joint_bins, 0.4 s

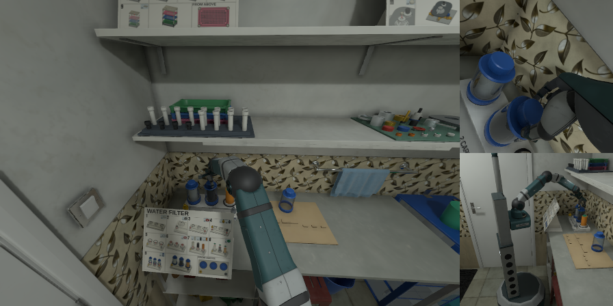R joints -4 47 73 22 0, 769 69 201, 0 0 -100, 100 8 0, 34, tips 11 12 125, 19 79 125, 7 45 70. Torso joints 731. Base. Camera 27 149 847, 83 -23 -50, -27 -96 0

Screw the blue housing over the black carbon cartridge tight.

128 128 128 128 128 40 119 138 127 137 118 127 128 128 128 128 128 128 128
